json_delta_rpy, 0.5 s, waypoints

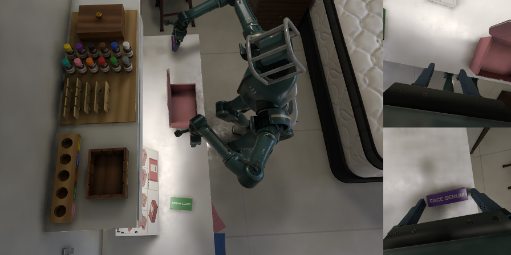R 475 -438 29, 30 1 -95, 2 -100 0, 110. L 409 237 162, 9 -1 -100, -2 -100 0, 60. Base. Camera 459 689 1514, -3 -35 -93, -100 6 1

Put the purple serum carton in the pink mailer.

{"right": {"position": {"x": 2.2, "y": -0.1, "z": -7.1}, "rotation": {"roll": 0.0, "pitch": 0.0, "yaw": -0.5}, "grip": 0.97}, "left": {"position": {"x": 0.1, "y": -0.1, "z": -0.2}}}
